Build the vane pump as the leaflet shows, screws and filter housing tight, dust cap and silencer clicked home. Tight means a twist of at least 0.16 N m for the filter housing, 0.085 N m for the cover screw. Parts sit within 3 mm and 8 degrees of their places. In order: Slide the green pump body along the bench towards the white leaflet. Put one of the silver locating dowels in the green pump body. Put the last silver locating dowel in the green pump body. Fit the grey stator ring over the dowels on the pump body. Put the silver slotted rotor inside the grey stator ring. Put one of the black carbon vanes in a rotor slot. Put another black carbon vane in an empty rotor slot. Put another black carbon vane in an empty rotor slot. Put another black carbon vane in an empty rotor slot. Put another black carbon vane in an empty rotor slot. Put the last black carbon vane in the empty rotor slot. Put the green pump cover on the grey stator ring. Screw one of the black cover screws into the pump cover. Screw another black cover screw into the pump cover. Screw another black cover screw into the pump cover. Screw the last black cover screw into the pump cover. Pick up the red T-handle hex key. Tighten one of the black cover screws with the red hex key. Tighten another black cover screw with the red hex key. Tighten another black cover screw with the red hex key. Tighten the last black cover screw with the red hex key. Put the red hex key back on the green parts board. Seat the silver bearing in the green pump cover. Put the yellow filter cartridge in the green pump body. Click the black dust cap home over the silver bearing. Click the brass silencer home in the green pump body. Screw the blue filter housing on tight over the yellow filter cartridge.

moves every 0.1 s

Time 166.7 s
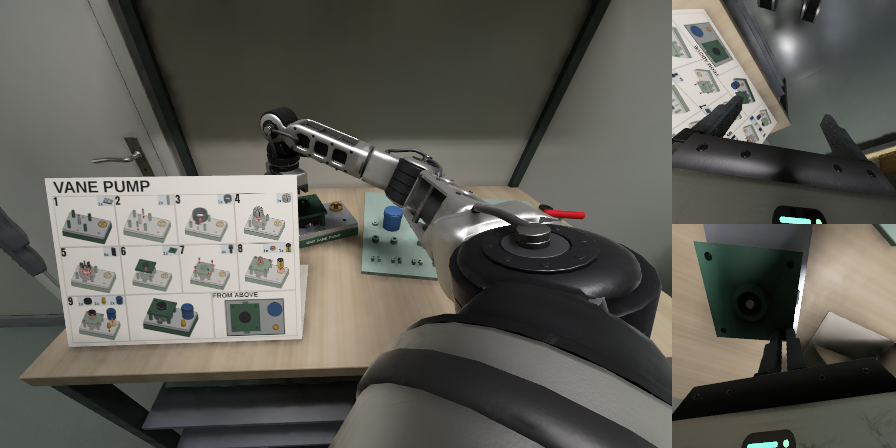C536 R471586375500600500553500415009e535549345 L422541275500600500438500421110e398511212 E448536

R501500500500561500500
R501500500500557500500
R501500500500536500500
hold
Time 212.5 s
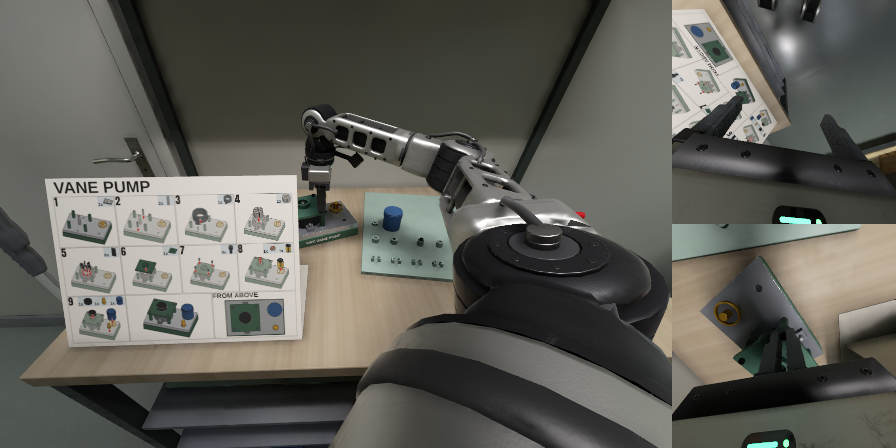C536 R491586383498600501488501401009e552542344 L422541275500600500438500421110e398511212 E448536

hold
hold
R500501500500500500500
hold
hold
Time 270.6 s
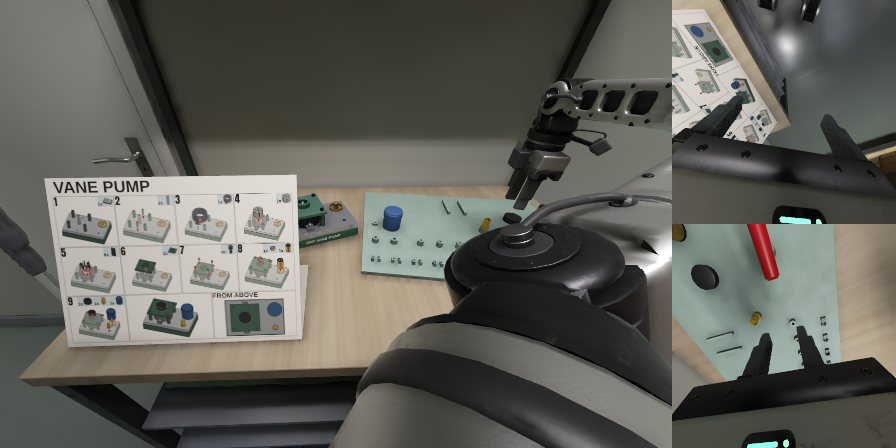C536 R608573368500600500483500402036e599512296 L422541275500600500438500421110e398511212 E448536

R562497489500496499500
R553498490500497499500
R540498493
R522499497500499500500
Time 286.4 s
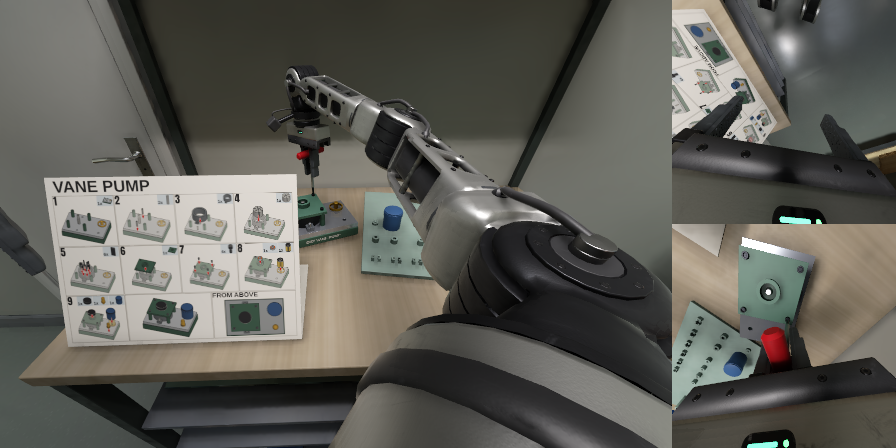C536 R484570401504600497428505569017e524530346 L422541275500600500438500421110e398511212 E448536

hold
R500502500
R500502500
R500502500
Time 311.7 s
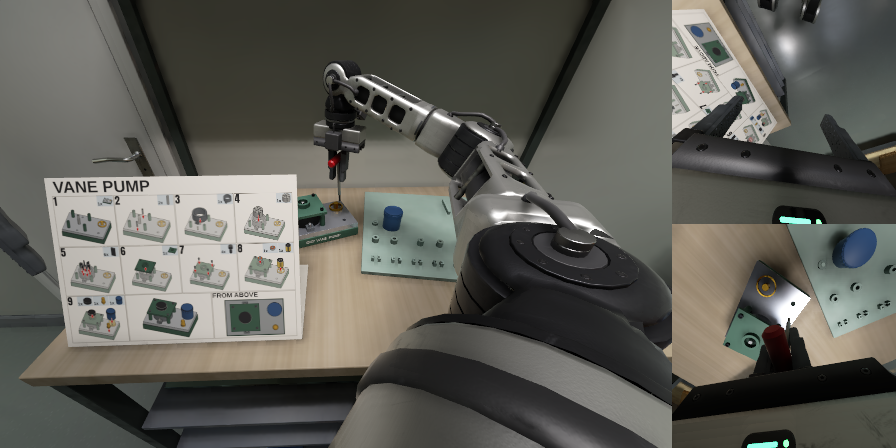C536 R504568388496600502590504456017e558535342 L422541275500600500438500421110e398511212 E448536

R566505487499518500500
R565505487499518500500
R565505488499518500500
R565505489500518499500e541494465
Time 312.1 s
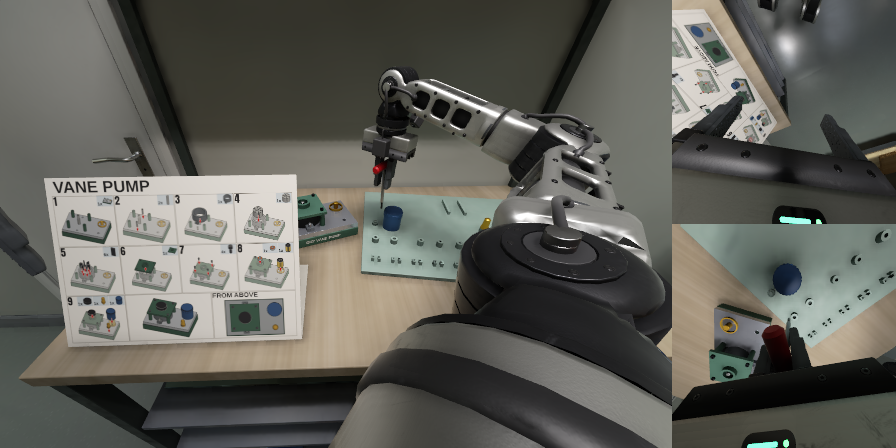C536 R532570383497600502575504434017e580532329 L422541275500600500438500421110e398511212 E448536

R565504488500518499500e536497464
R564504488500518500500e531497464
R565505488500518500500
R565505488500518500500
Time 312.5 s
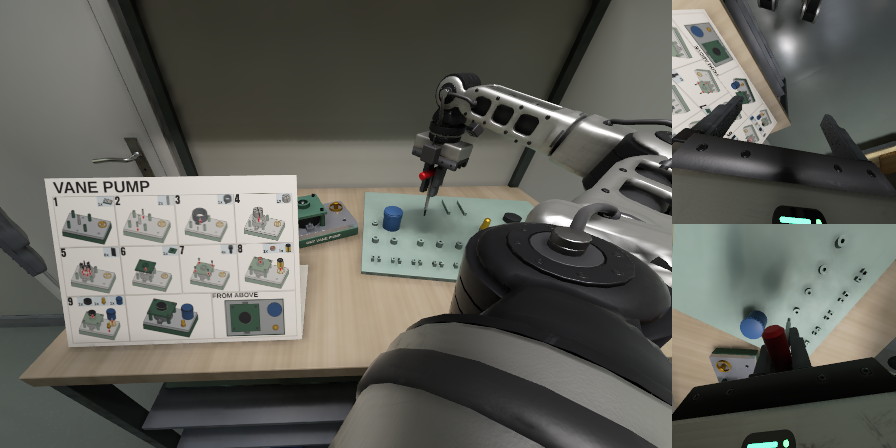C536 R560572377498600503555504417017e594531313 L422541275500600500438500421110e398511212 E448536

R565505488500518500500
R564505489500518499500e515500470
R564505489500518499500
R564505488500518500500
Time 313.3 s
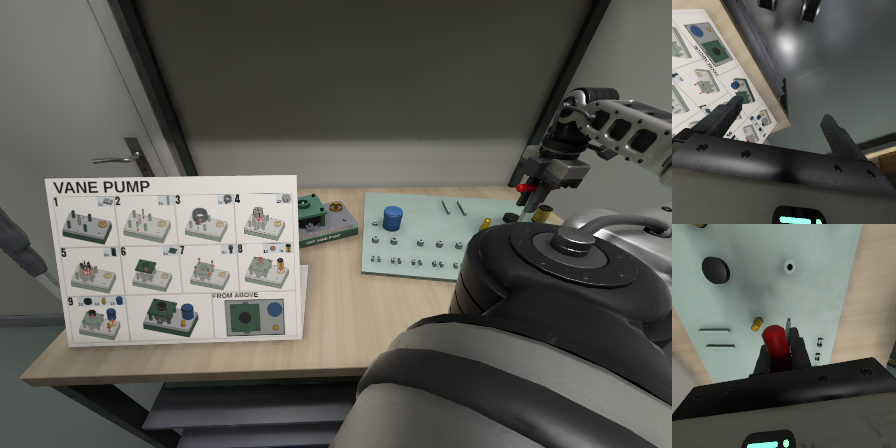C536 R615577367499600504505504400017e603531294 L422542275500600500438500421110e398511212 E448536

R553504490500515500500
R540503493501512499500
R522501497
R508500499500502499500
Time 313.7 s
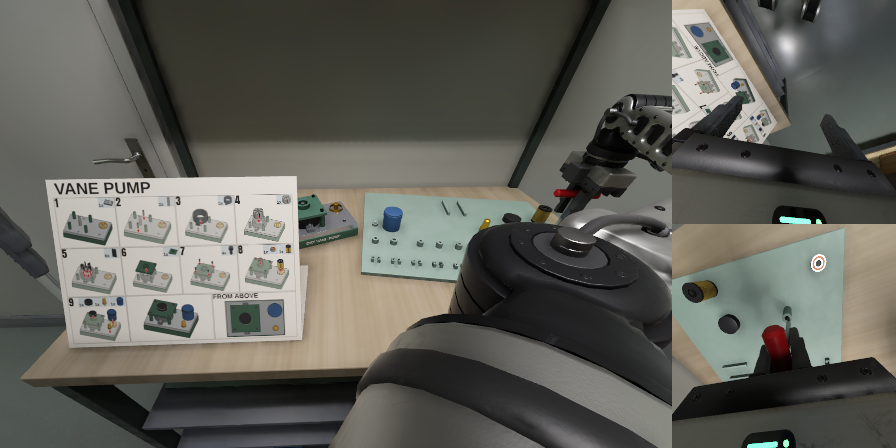C536 R632579364500600505488505401017e602530296 L422542275500600500438500421110e397511212 E448536

hold
hold
hold
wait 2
R499499501
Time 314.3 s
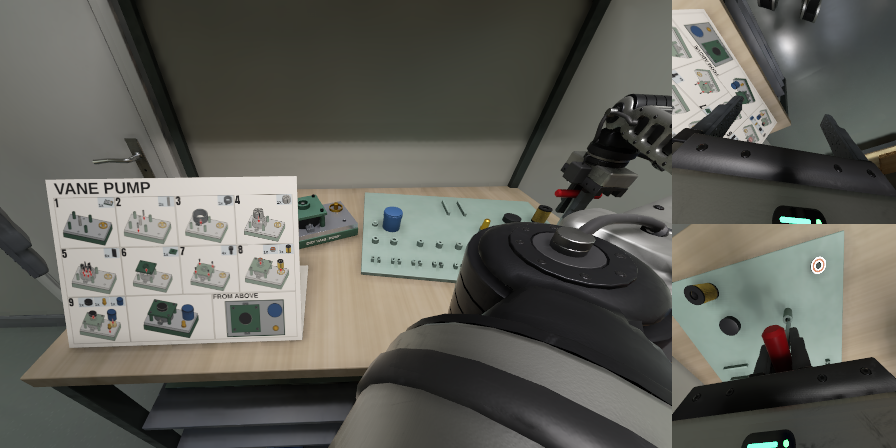C536 R633578364500600505487505401017e602530296 L422542275500600500438500421110e398511212 E448536

hold
hold
R500500500
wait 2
R499502501502500501500
R498505502503500502500
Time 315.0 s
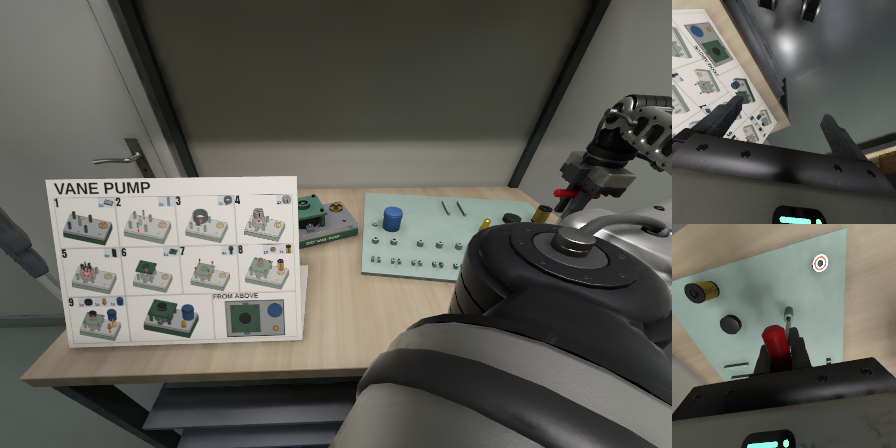C536 R632579364500600506487506401017e602531296 L422542275500600500438500421110e398511212 E448536

R499510501
R499514500
R500515500
R500513500
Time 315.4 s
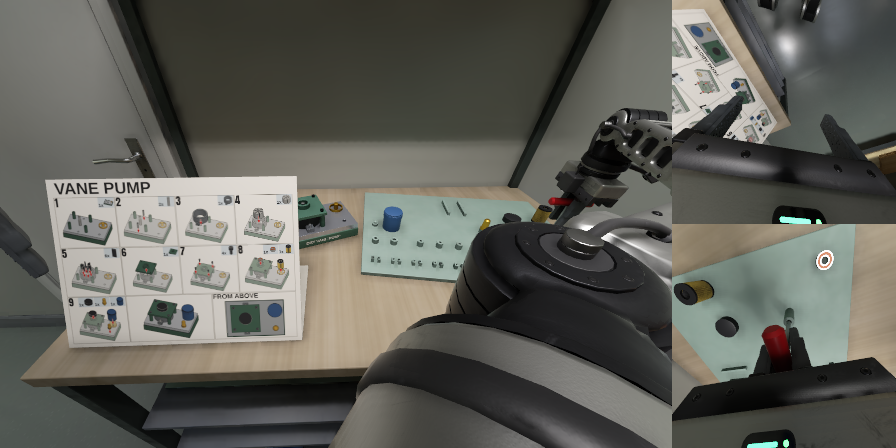C536 R632585364499600507487507401017e603533295 L422542275500600500438500421110e398511212 E448536

R500508500
hold
hold
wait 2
R500507500
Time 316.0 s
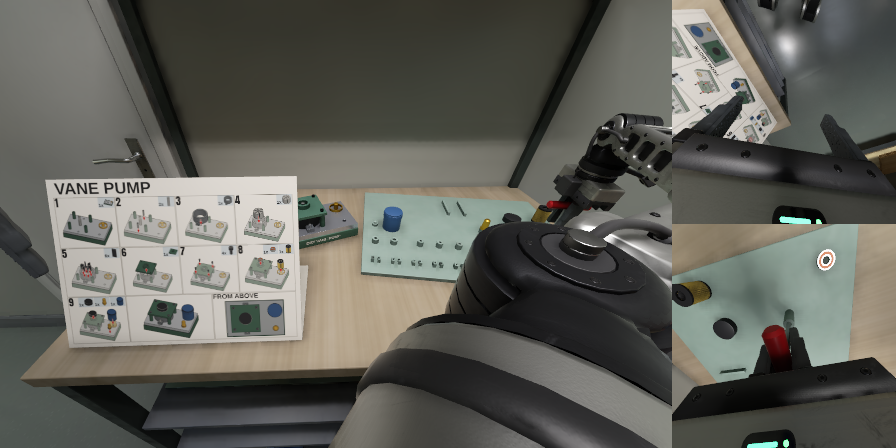C536 R632586364499600507487507401017e603534295 L422542275500600500438500421110e398511212 E448536

R500514500
R500517500
R500514500
R500508500
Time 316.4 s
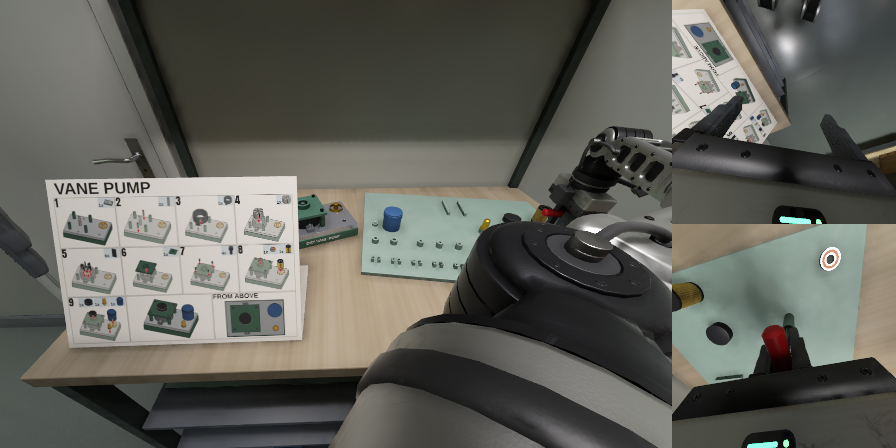C536 R632592364499600507487507401017e603536295 L422542275500600500438500421110e398511212 E448536

R500502500500501500519e500504499
Re500504498
R500501500500500500500
hold
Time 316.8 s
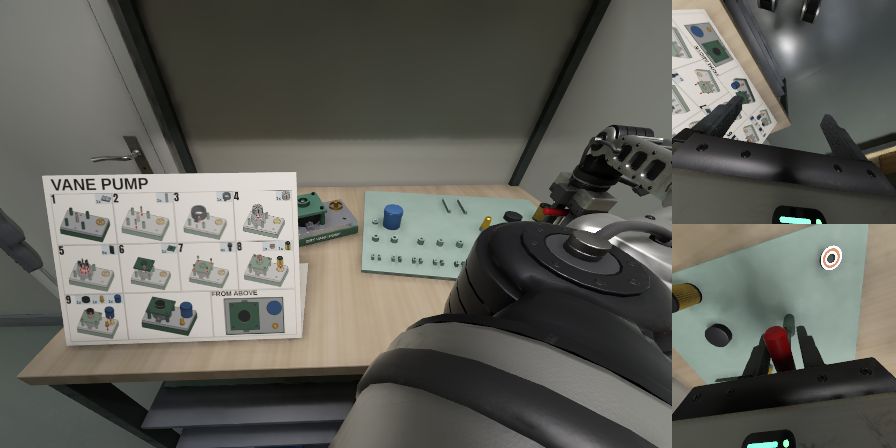C536 R632591364499600507487507401036e603536295 L422540275500600500438500421110e398510212 E448536

hold
hold
hold
R500479498
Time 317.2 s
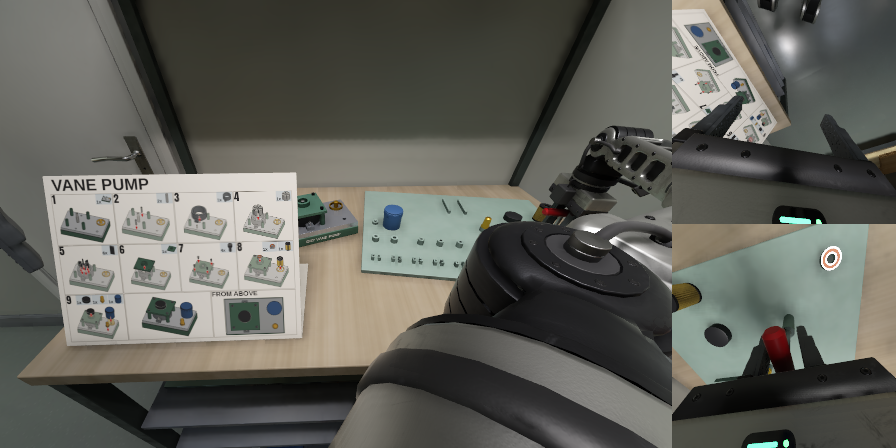C536 R632591364499600507487507401036e603536295 L422540275500600500438500421110e398510212 E448536

R500457497
R500447496
R503452493
R516471479499503500500e503489491
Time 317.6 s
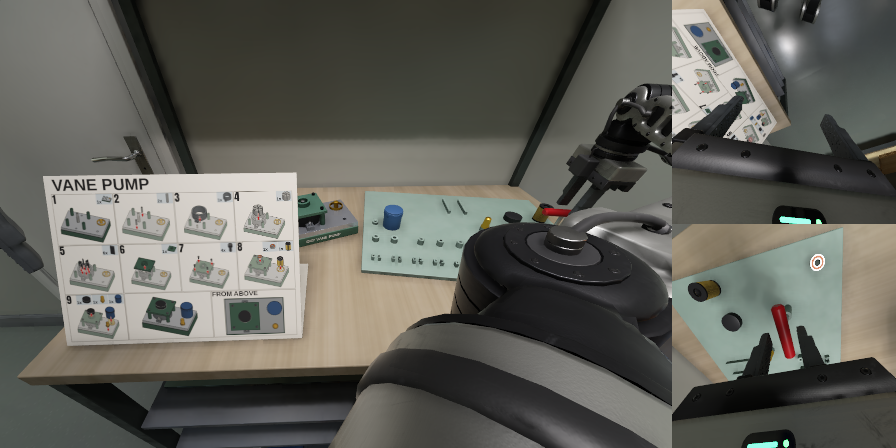C536 R632572363499600508487507401036e603527294 L422540275500600500438500421110e398511212 E448536

R530492463498507500510e506499481
R536516457497509500500e507508479
R532533461497509500500
R521548475497508500500
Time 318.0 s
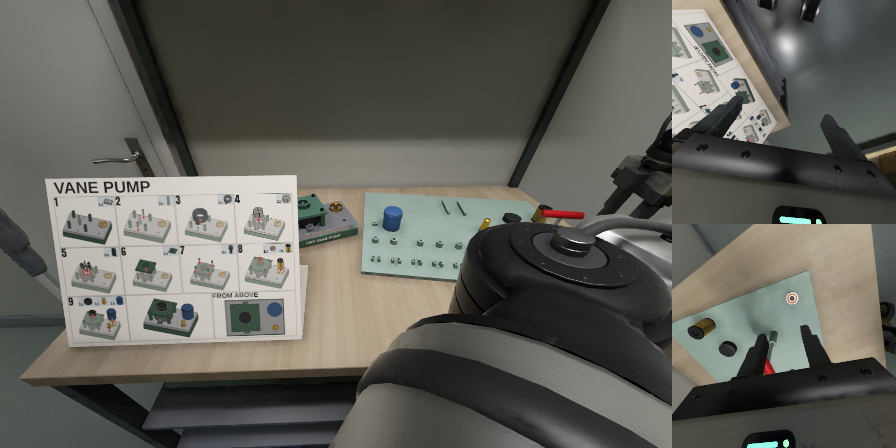C536 R645578347500600504476504403046e605531285 L422541275500600500438500421110e398511212 E448536

R510557487497508500500
R503553496497507500500
R500541499498505499500
R500522500499503499500
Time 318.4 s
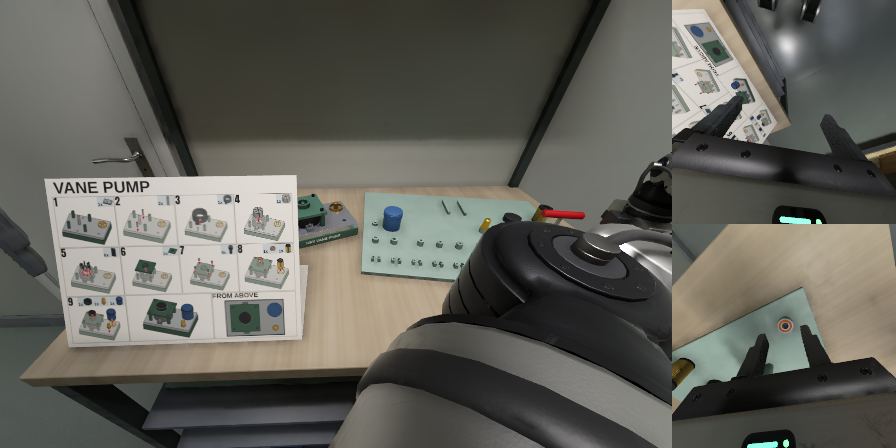C536 R648599343500600500466500406046e605540285 L422541275500600500438500421110e398511212 E448536

R500507500
hold
hold
hold
R499510499
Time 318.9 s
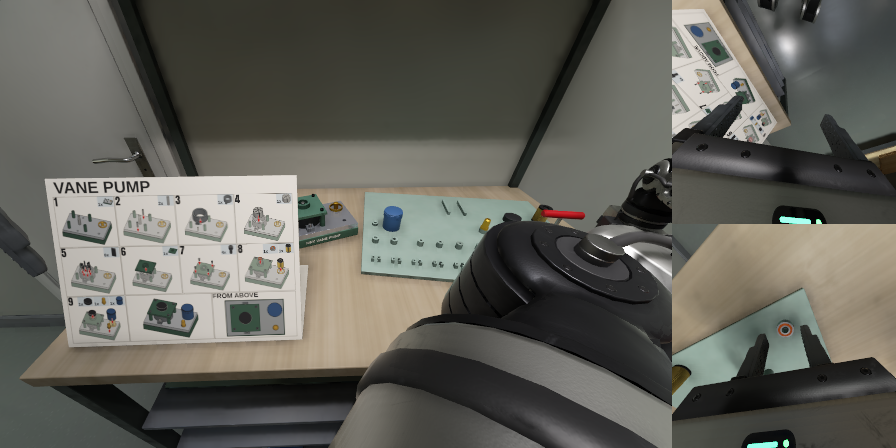C536 R648601343500600500465500406046e605541285 L422541275500600500438500421110e398511212 E448536

R499519499
R500516499
hold
hold
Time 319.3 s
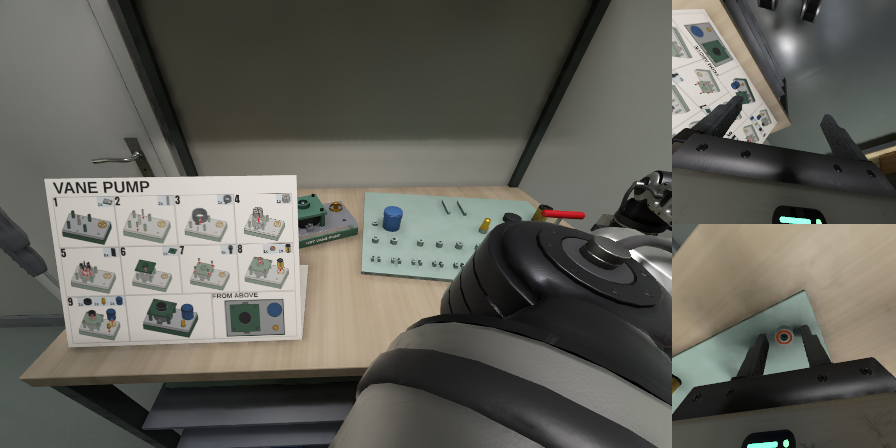C536 R648606343500600500465500406046e605543285 L422541275500600500438500421110e398511212 E448536

R500500500500500500460
R500500500500500500460
R500500500500500500460
R500500500500500500476
hold
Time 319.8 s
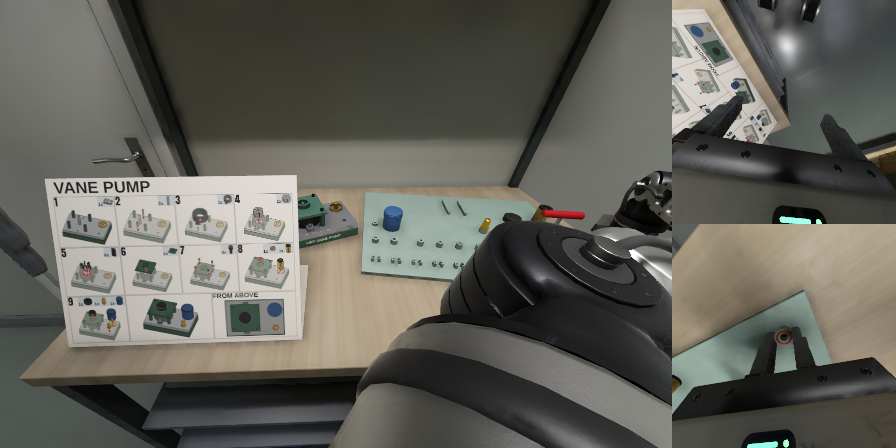C536 R648606343500600500465500406023e605543285 L422541275500600500438500421110e398511212 E448536

hold
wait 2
R500493500e500500498
R499484500
R495471501500498500500
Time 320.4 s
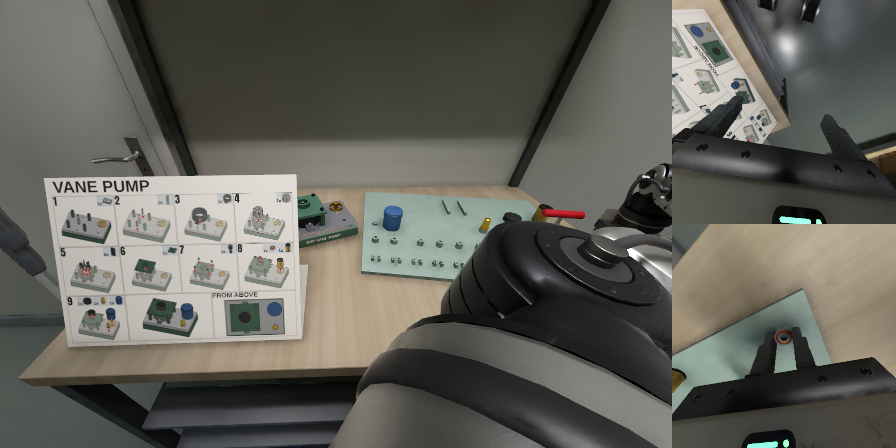C536 R647601343500600500466500406023e605542285 L422541275500600500438500421110e398511212 E448536

R488463503500496500500
R470466508500494501500
R451476513500494501500e502493488
R440486516500494500500
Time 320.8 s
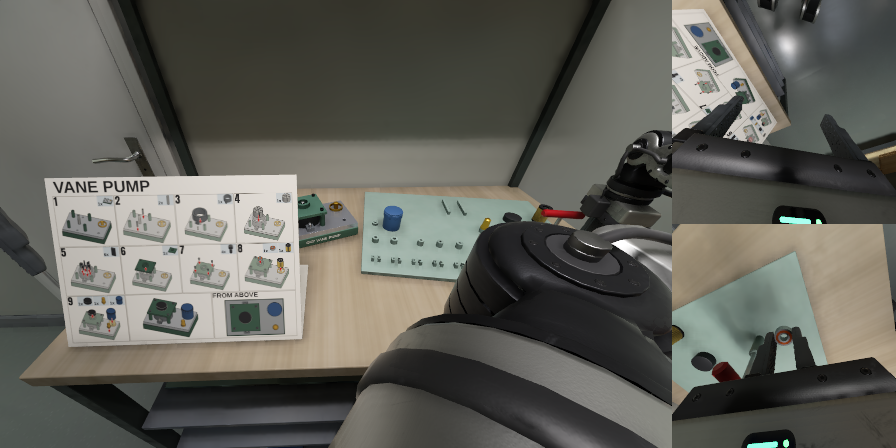C536 R632589347500600500473500404023e606536280 L422541275500600500438500421110e398511212 E448536

R437492517500493500500
R436495517499493501500
R435496517499493501500e498502511
R435496517500493501500
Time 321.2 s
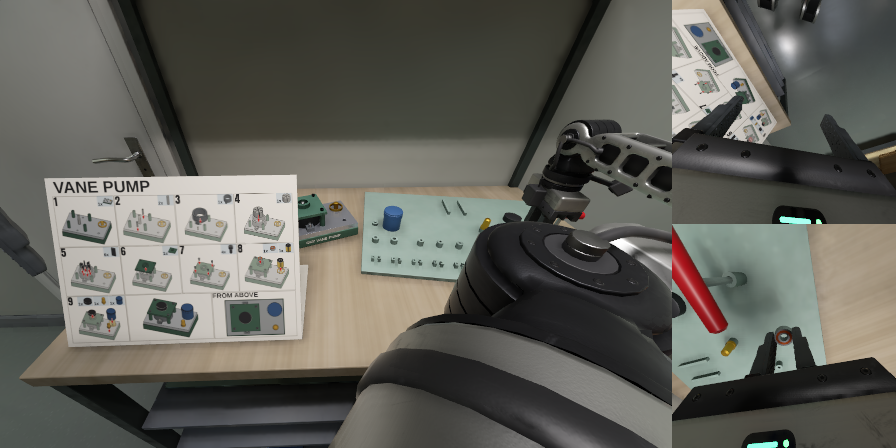C536 R605587354501600500483500401023e606535281 L422541275500600500438500421110e398511212 E448536

R436495518500494501500
R436495517500494501500e495499526
R436495517500493501500e493501531
R436495517500493500500e490501535
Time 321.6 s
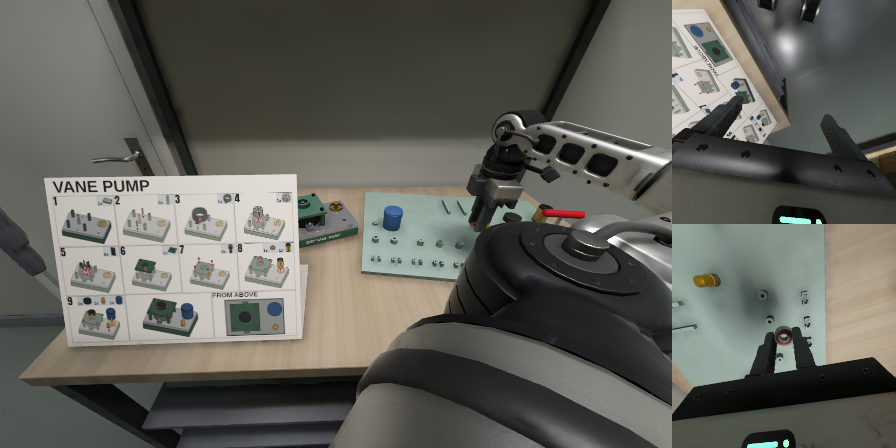C536 R578584362500600500493500400023e604535292 L422541275500600500438500421110e398511212 E448536

R436495517500493500500e486499539
R436495517500493501500e483500541
R437495517500493501500
R437495517500494500500
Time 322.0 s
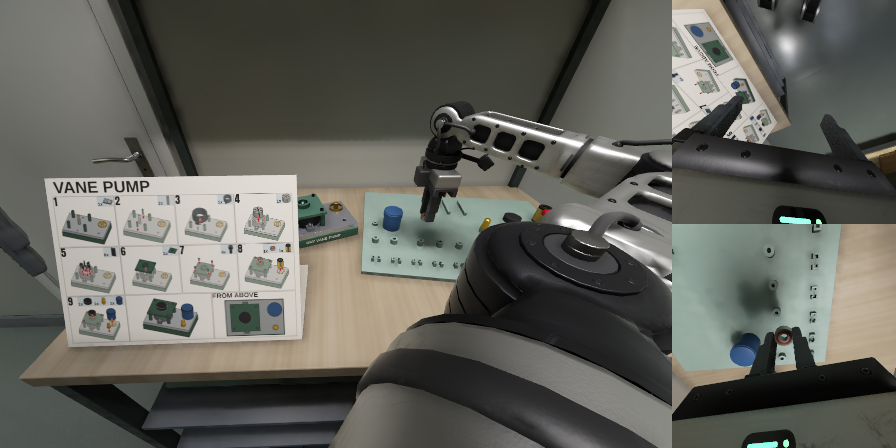C536 R551582369500600500503500400023e596534310 L422541275500600500438500421110e398511212 E448536

R437495517500494500500
R436495517501493501500
R437495516501493501500
R437495516500494500500
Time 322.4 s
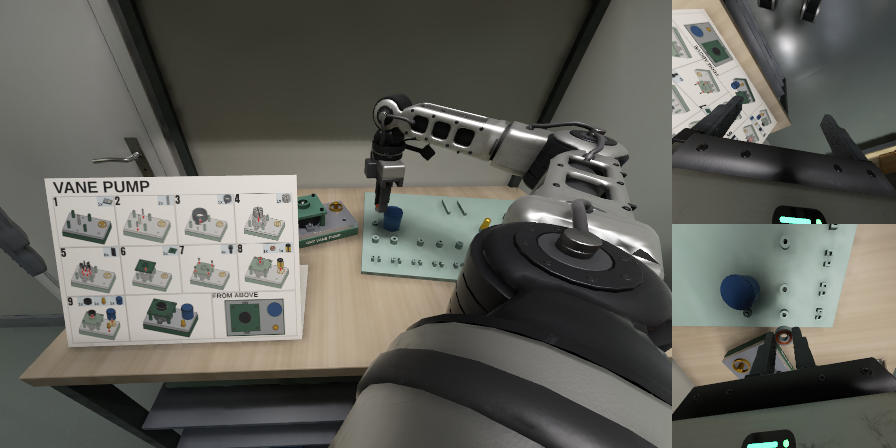C536 R524580376500600500513500401023e581534328 L422541275500600500438500421110e398511212 E448536

R437495517500494500500
R436495517500493500500
R437495517501493500500e445498526 Le500500500
R437495517501493500500
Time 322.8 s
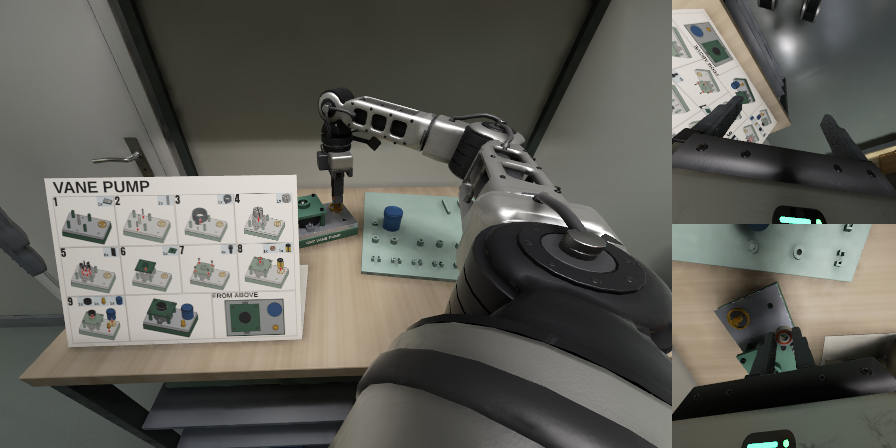C536 R497578383501600499522499403023e559534342 L422541275500600500438500421110e398511212 E448536

R439496517501493501500
R450503513501494501500
R464508510501496501500
R482507506
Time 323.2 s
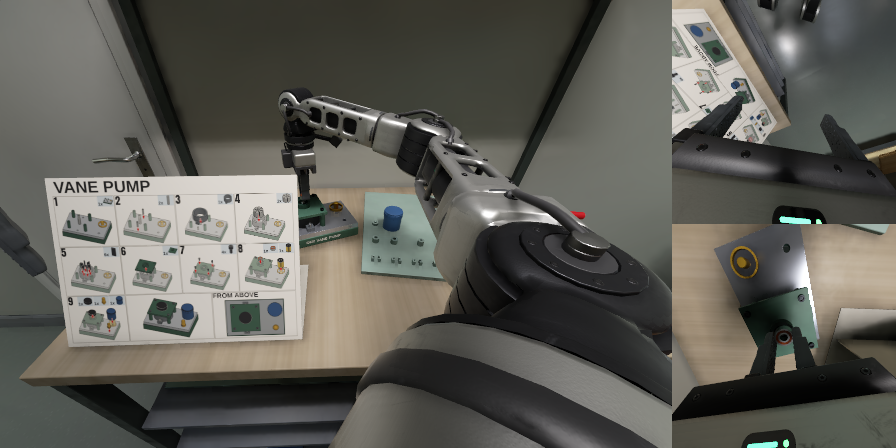C536 R478580388500600500529500404023e538534346 L422541275500600500438500421110e398511212 E448536

R494503503
hold
hold
hold
R501504500500500499500
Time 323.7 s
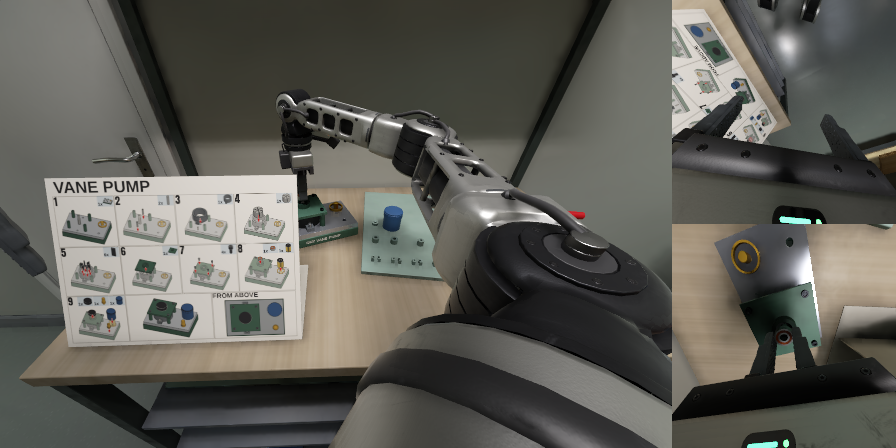C536 R478580389500600500529500404023e536534347 L422541275500600500438500421110e398511212 E448536

R500507499
R500508499
R500507500
hold
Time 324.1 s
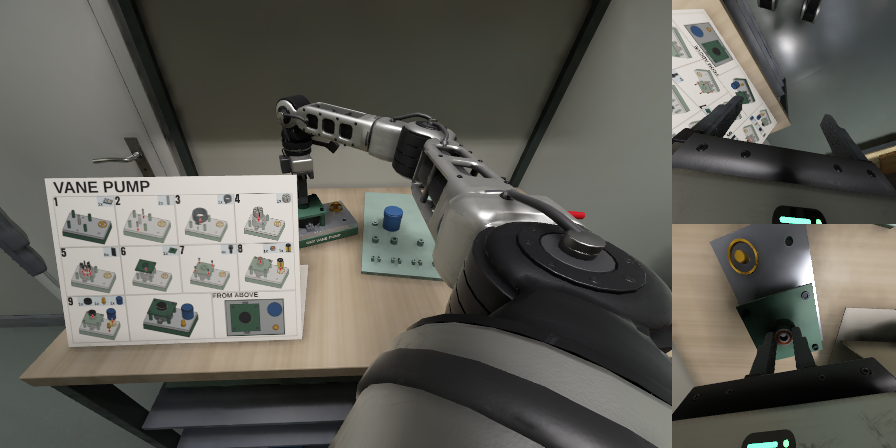C536 R478583389500600500529500404023e536535347 L422541275500600500438500421110e398511212 E448536

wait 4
R500500500
R500498500
hold
hold
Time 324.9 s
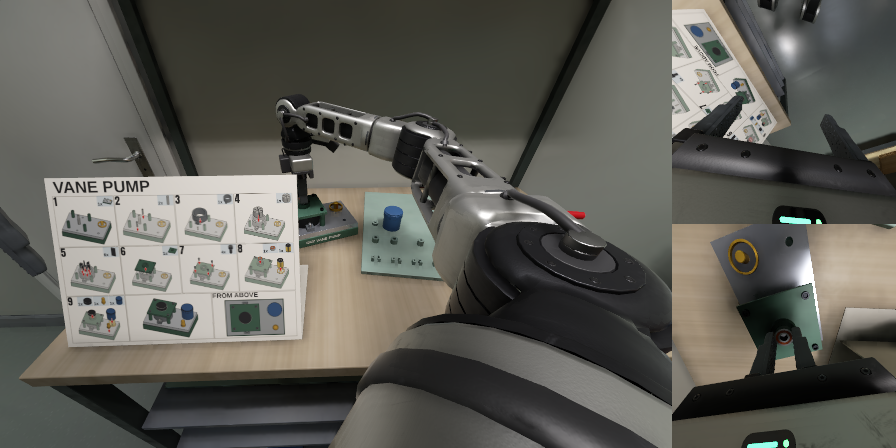C536 R478582388501600500529500404023e536535347 L422541275500600500438500421110e398511212 E448536

hold
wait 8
R500500501
hold
hold
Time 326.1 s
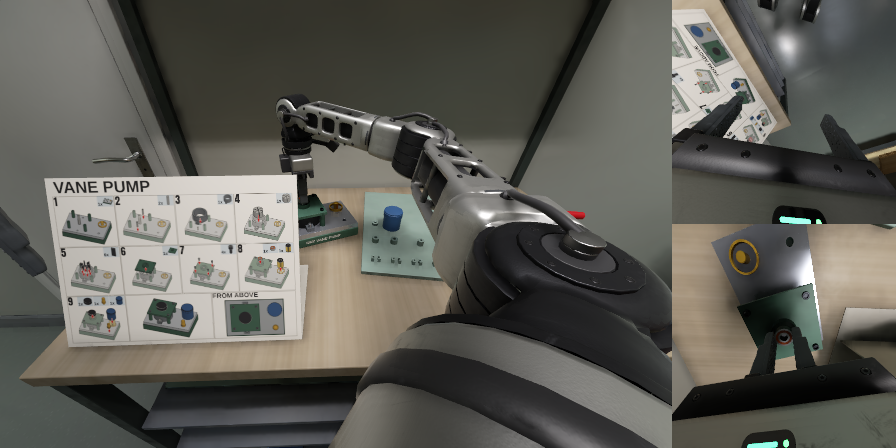C536 R478582389501600500529500404023e536535347 L422541275500600500438500421110e398511212 E448536

hold
R500501500
R500503500
R500504500
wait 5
R500500500
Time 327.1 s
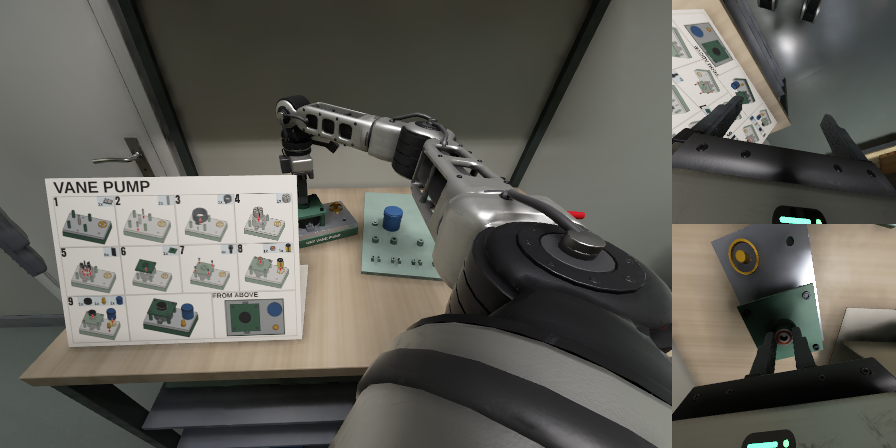C536 R478583389501600500529500404023e536535347 L422541275500600500438500421110e398511212 E448536

R500498500
hold
hold
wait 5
R500500499
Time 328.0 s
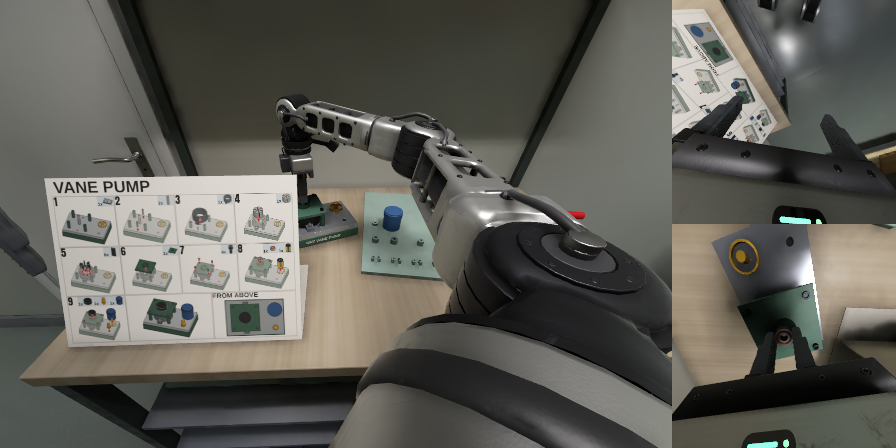C536 R478582389501600500529500404023e536535347 L422541275500600500438500421110e398511212 E448536

hold
hold
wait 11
R500501500
R500503500
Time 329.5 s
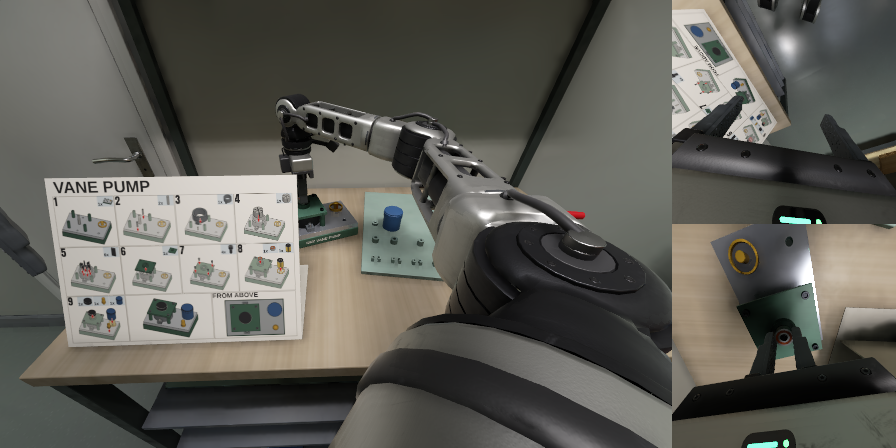C536 R478582388500600500529500404023e536535347 L422541275500600500438500421110e398511212 E448536

R500504500
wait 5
R500500500
R500498500
hold
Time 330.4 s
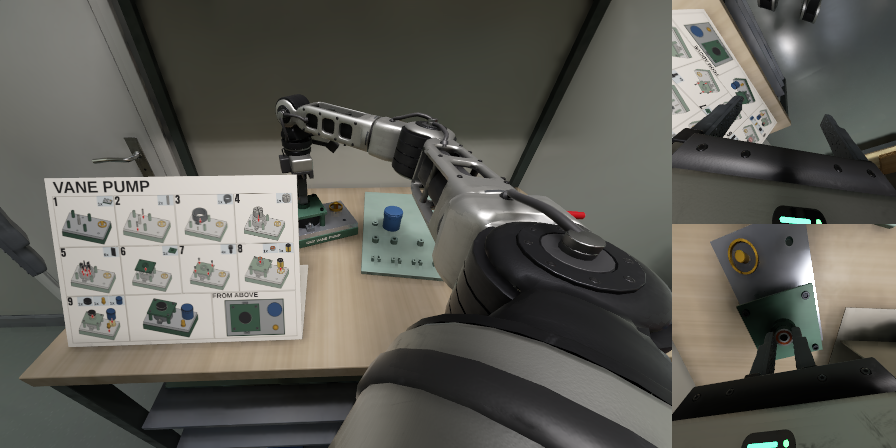C536 R478582388501600500529500404023e536535347 L422541275500600500438500421110e398511212 E448536

R500498500
hold
hold
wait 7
R500500500501500499500
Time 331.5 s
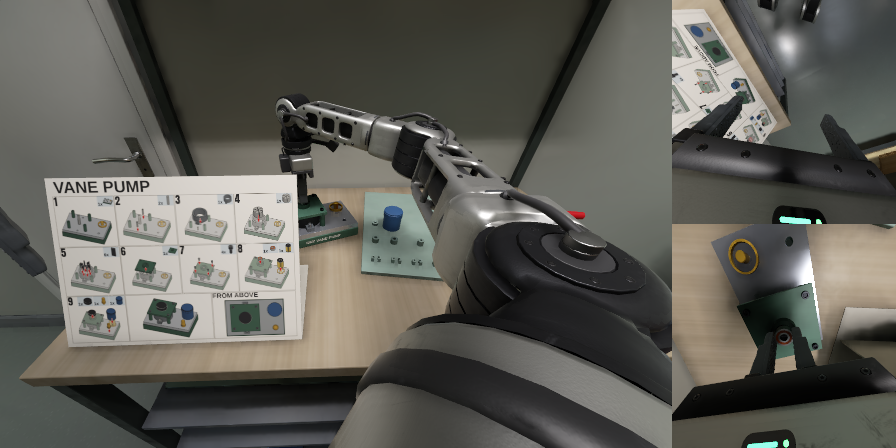C536 R478582388501600500529500404023e536535347 L422541275500600500438500421110e398511212 E448536

hold
R500501500500500500500
hold
hold
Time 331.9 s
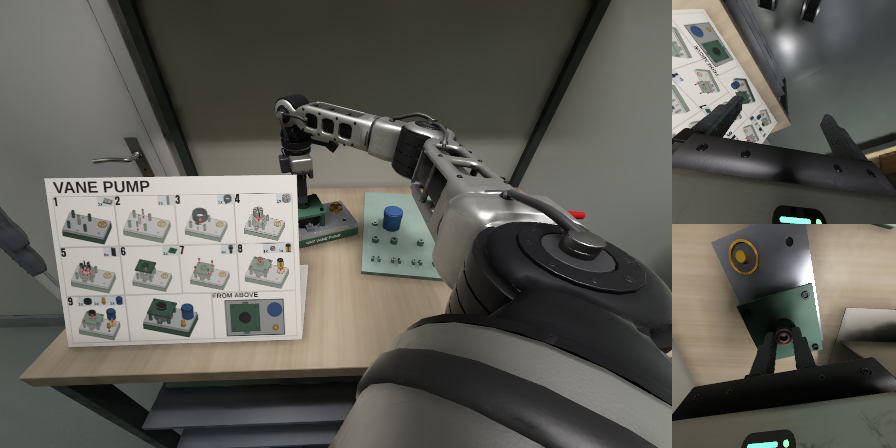C536 R478582388501600501529500404023e536535347 L422541275500600500438500421110e398511212 E448536

R500502500
R500504500
hold
hold
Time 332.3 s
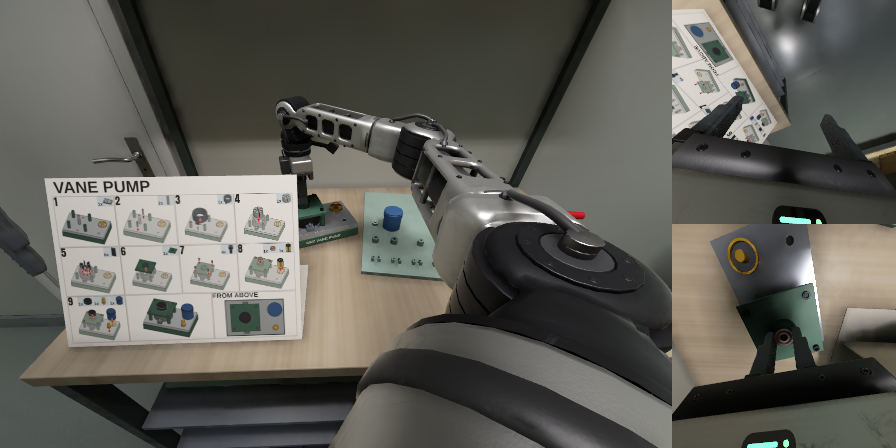C536 R478583389501600501529500404023e536535347 L422541275500600500438500421110e398511212 E448536

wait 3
R500501500
hold
R500501500
R500501500500500500515
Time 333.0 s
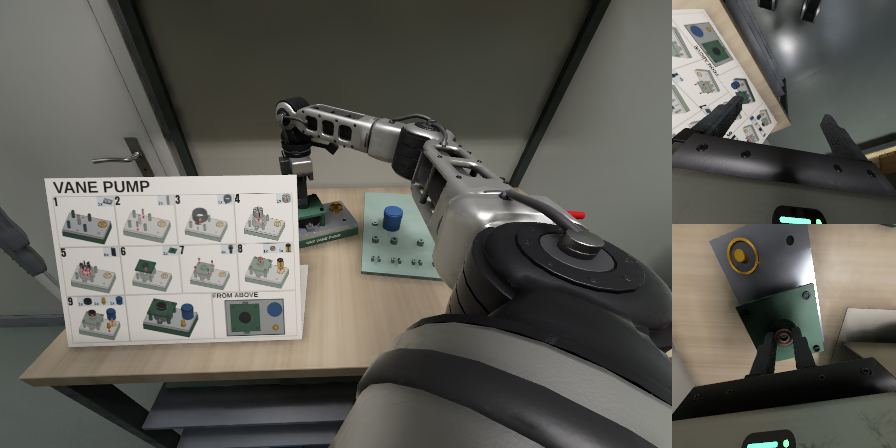C536 R478584389501600501529500404023e536535347 L422541275500600500438500421110e398511212 E448536

hold
hold
hold
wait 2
R500494500
